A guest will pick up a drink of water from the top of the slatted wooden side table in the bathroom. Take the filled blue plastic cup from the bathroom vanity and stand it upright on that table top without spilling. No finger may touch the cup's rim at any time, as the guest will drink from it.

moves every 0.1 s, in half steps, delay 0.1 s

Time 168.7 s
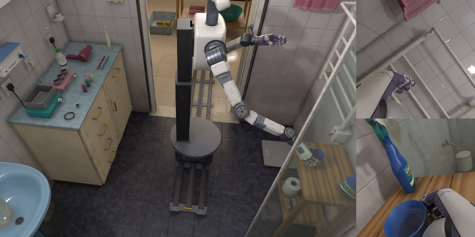C547 R706825467586551499499499400056t516509624i521580625m504580625r487579622l473583609e592773518 L665727628552488415415508447096t515512623i521394624m504394625r487393622l472396602e568788694

hold
R498506499502500501500
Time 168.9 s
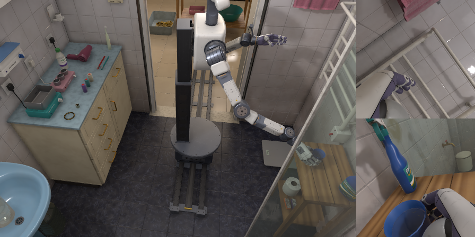C547 R706825467586551499499499400056t516509624i521580625m504580625r487579622l473583609e593773519 L665727628552488415415508447096t515512623i521394624m504394625r487393622l472396602e568788694

hold
hold
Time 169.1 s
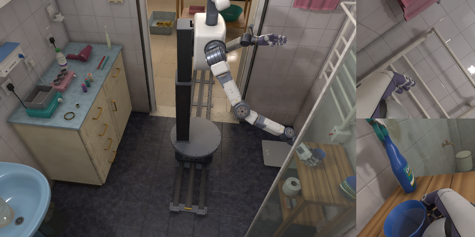C547 R706825468586551499499500400056t516509624i521580625m504580625r487579622l473583609e592773518 L665728628552488415415508447096t515512623i521394624m504394625r487393622l472396602e568788694

hold
hold
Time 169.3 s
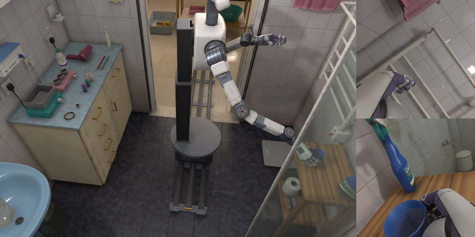C547 R706825468586551499499500400056t516509624i521580625m504580625r487579622l473583609e592773518 L665728628552488415415508447096t515512623i521394624m504394625r487393622l472396602e568788694

hold
hold
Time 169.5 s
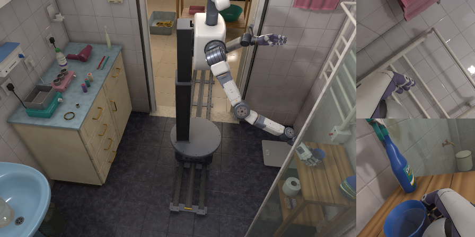C547 R706825468586551499499500400056t516509624i521580625m504580625r487579622l473583609e592773518 L665728628552488415415508447096t515512623i521394624m504394625r487393622l472396602e568788694

hold
hold
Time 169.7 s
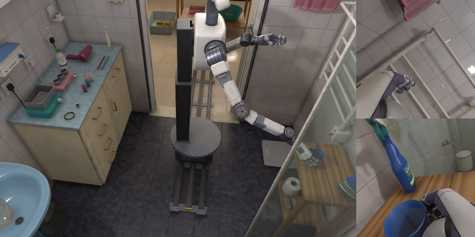C547 R706825468586551499499500400056t516509624i521580625m504580625r487579622l473583609e592773518 L665728628552488415415508447096t515512623i521394624m504394625r487393622l472396602e568788694

hold
hold
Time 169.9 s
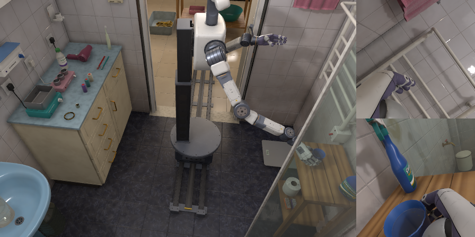C547 R706825468586551499499500400056t516509624i521580625m504580625r487579622l473583609e592773518 L665728628552488415415508447096t515512623i521394624m504394625r487393622l472396602e568788694

Rl500499500
Rt499512500i500495500m500499500r500502500l500503500
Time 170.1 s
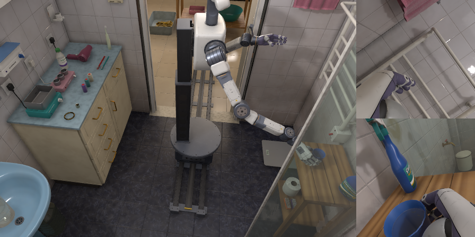C547 R706825468586551499499500400056t516509624i521580625m504580625r487579622l473583609e592773518 L665727628552488415415508447096t515512623i521394624m504394625r487393622l472396602e568788694

Rt499497501i500508501m500511501r500511501l500508499
Rt499486500i500515500m500518500r501515501l500515496
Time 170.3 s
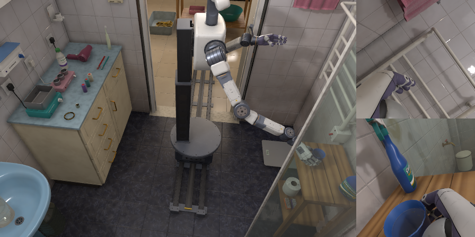C547 R706825468586551499499500400057t516509625i521581626m504581625r487580622l473585609e592773518 L665727628552488415415508447096t515512623i521394624m504394625r487393622l472396602e568788694

Rt499483499i500519499m500518499r500519499
Rt499487499m500510499
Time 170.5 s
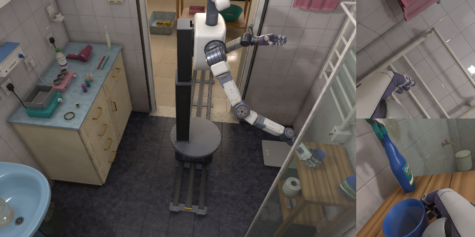C547 R705826467586552499499500400076t515501625i521591626m504594626r488591623l473595607e592773518 L665728628552488415415508447096t515512623i521394624m504394625r487393622l472396602e568788694

Rt500495500m500504500r500507499
Ri500501500l500501500
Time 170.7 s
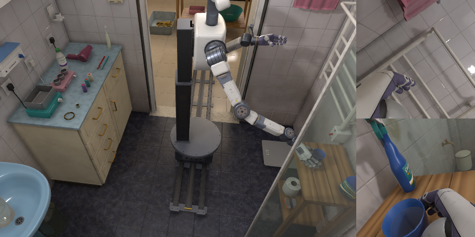C547 R705826467586552499499500400093t515492624i521600625m504600625r487600621l473598605e592773518 L665728628552488415415508447096t515512623i521394624m504394625r487393622l472396602e568788694

hold
R486498500t500501500l500502499
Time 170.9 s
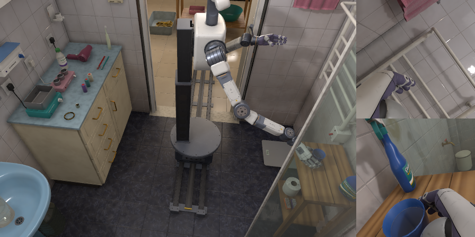C547 R705826467586552499499500400093t515493625i521601625m504601625r487601622l472599605e592773518 L665727628552488415415508447096t515512623i521394624m504394625r487393622l472396602e568788694

R467494500
R443486499
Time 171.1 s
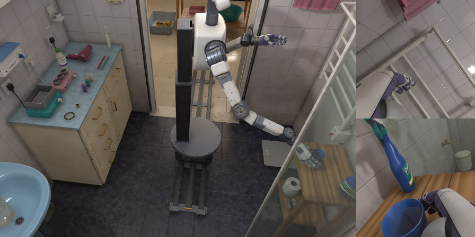C547 R704826467586552499499500400092t515493625i521601625m504601625r488601622l473599605e591774518 L665728628552488415415508447096t515512623i521394624m504394625r487393622l472396602e568788694

R427476498e402518461
R416466501e390508453
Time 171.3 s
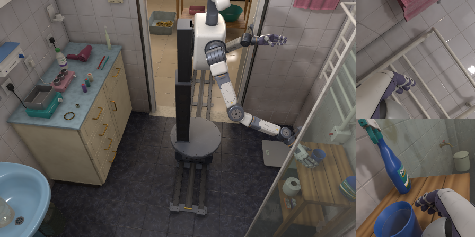C547 R695823467586552499499500400092t515493624i521600625m504601625r488601622l473599605e578777513 L665728628552488415415508447096t515512623i521394624m504394625r487393622l472396602e568788695

R412456503e388498452
R420450503e401488458
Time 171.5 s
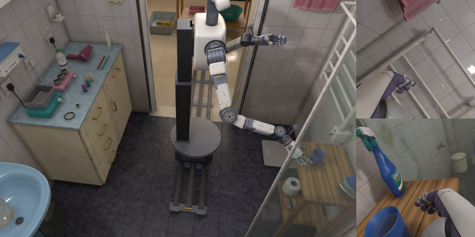C547 R689820467586552499499500400092t515493624i521600625m504601625r488601622l473599605e572778511 L665727628552488415415508447096t515512623i521394624m504394625r487393622l472396602e568788695

R431450501e416482460
R450458501
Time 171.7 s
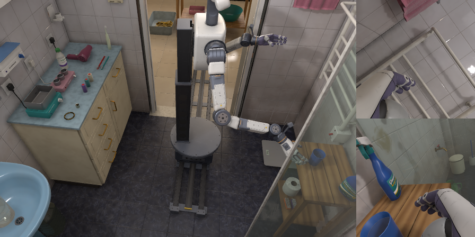C547 R679814468586552499499500400092t515493624i521600625m504601625r488601622l473599605e558775504 L665727628552488415415508447096t515512623i521394624m504394625r487393622l472396602e568788695

R467468500
R484482499
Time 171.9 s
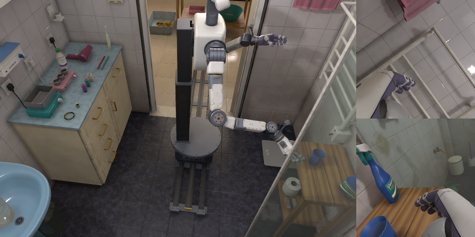C547 R676811468586552499499500400092t515493624i521600625m504601625r488601622l473599605e555775503 L665728628552488415415508447096t515512623i521394624m504394625r487393622l472396602e568788695

hold
R500500500
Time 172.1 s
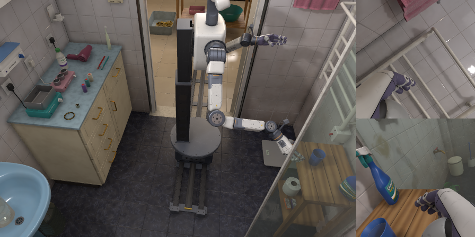C547 R674810468586552499499500400092t515493624i521600625m504601625r488601622l473599605e552774502 L665728628552488415415508447096t515512623i521394624m504394625r487393622l472396602e568788695

hold
hold
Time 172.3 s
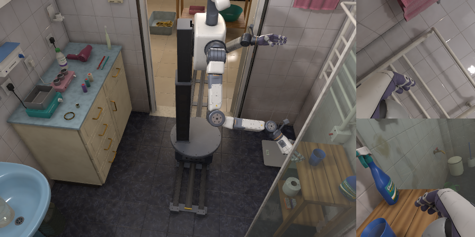C547 R674810468586552499499500400092t515493624i521600625m504601625r488601622l473599605e552774502 L665728628552488415415508447096t515512623i521394624m504394625r487393622l472396602e568788694

hold
hold
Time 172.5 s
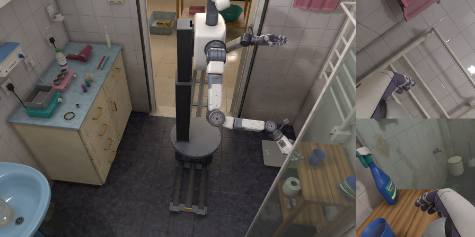C547 R674810468586552499499500400092t515493624i521600625m504601625r488601622l473599605e552774502 L665728628552488415415508447096t515512623i521394624m504394625r487393622l472396602e568788694

R502502501
hold
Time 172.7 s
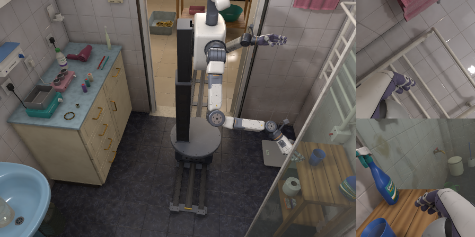C547 R674810468586552499499500400092t515493624i521600625m504601625r488601622l473599605e552774502 L665728628552488415415508447096t515512623i521394624m504394625r487393622l472396602e568788694

hold
hold
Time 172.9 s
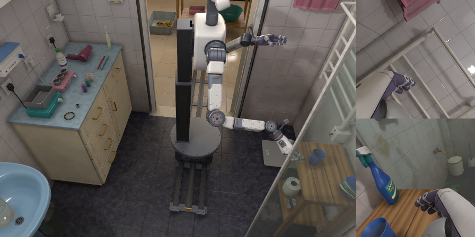C547 R675810468586552499499500400092t515493624i521600625m504601625r488601622l473599605e553774502 L665728628552488415415508447096t515512623i521394624m504394625r487393622l472396602e568788694

hold
hold
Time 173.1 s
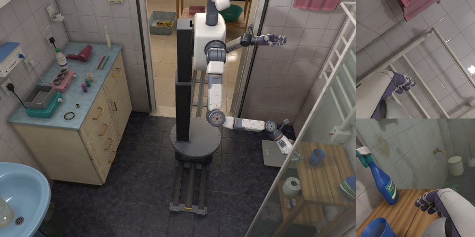C547 R675810468586552499499500400092t515493624i521600625m504601625r488601622l473599605e553774502 L665728628552488415415508447096t515512623i521394624m504394625r487393622l472396602e568788694

hold
hold
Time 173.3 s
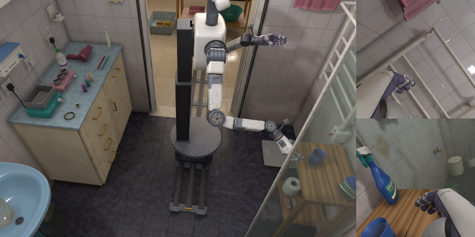C547 R675810468586552499499500400092t515493624i521600625m504601625r488601622l473599605e553774502 L665728628552488415415508447096t515512623i521394624m504394625r487393622l472396602e568788694

hold
hold
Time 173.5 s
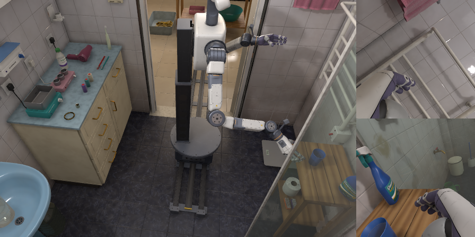C547 R675810468586552499499500400092t515493624i521600625m504601625r488601622l473599605e553774502 L665728628552488415415508447096t515512623i521394624m504394625r487393622l472396602e568788694

hold
hold
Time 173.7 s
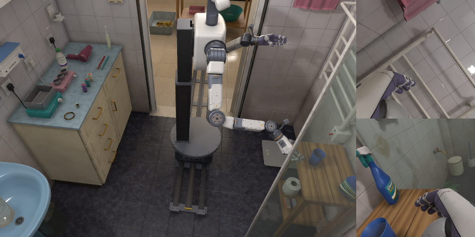C547 R675810468586552499499500400092t515493624i521600625m504601625r488601622l473599605e553774502 L665728628552488415415508447096t515512623i521394624m504394625r487393622l472396602e568788694

hold
hold
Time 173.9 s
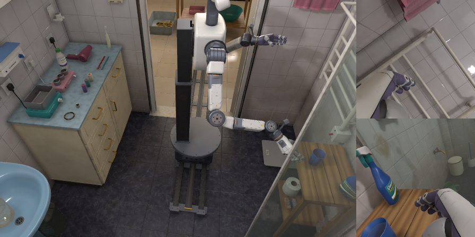C547 R675810468586552499499500400092t515493624i521600625m504601625r488601622l473599605e553774502 L665728628552488415415508447096t515512623i521394624m504394625r487393622l472396602e568788694

hold
hold
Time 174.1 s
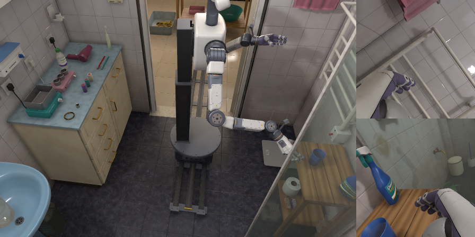C547 R675810468586552499499500400092t515493624i521600625m504601625r488601622l473599605e553774502 L665728628552488415415508447096t515512623i521394624m504394625r487393622l472396602e568788694

done
